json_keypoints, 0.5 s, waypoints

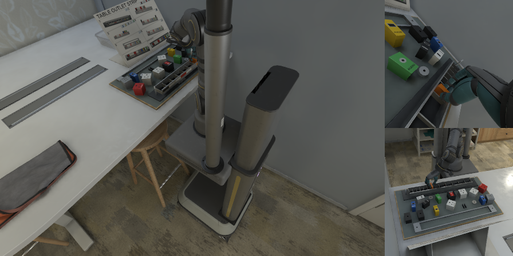R 349 -274 1060, 0 -1 -100, 1 -100 1, 8, tips 13 29 104, 17 49 105, 3 49 105. Base. Camera -245 470 1607, 42 -48 -77, -80 -60 -6
{"arm": {"points": [348.6, -273.3, 1180.3, 348.7, -260.0, 1060.2, 349.0, -287.8, 1060.4], "thumb": [12.8, 29.0, 104.3], "index": [16.9, 49.3, 105.3], "middle": [3.0, 49.4, 104.6]}, "base": [0.0, 0.0, 0.000]}

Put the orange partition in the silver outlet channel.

{"arm": {"points": [365.3, -243.1, 1213.7, 361.8, -214.9, 1093.6, 369.7, -272.5, 1093.9], "thumb": [12.8, 11.6, 104.3], "index": [17.1, 66.6, 105.2], "middle": [3.0, 67.2, 105.6]}}
